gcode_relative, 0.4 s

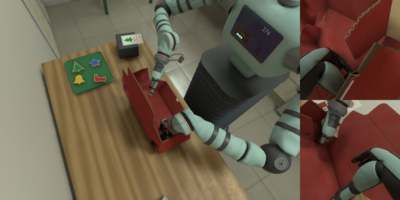R 451 -68 115, 26 15 -95, 71 64 29, 60, tips 13 -10 103, 13 89 104, 5 36 62. L 493 124 33, 31 32 -89, 0 94 33, 0, tips 15 -32 91, 16 -45 91, 6 -37 53. Base. Camera 680 285 759, -25 -41 -87, -89 44 5

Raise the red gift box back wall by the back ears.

T1 G91 G1 X-23.3 Y-43.1 Z1.3 A10.0 B-7.6 C-21.2 S60.2
